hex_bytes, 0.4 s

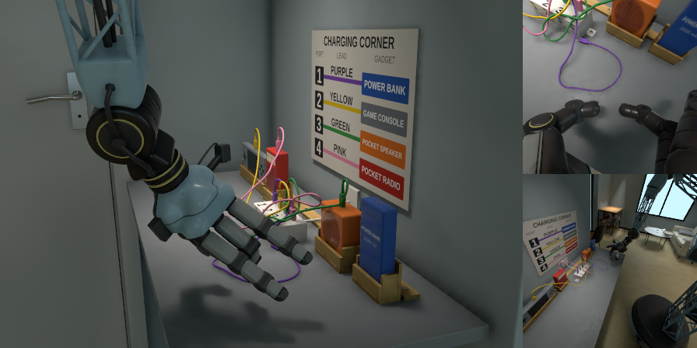R -49 333 731, 43 83 35, 70 -6 -71, 29, tips 0 -28 158, 30 125 157, 0 24 160, -30 124 158. Camera 393, -1 27 96, 100 2 0

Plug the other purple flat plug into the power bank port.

8EB7FB8327FF800801D07800800800800800800800800800800800800
